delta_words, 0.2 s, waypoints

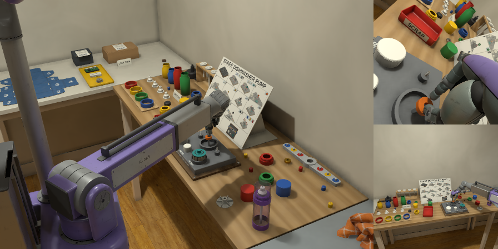R 49 908 1501, 0 100 1, -21 -1 98, 0, tips 15 36 121, 16 60 122, 6 35 86, -9 31 77, -18 32 70. Base. Camera 1856, -2 50 87, 100 5 0

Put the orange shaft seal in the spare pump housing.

R open 1t500497501i500502500m500500501r500500500l500501501 B500500500
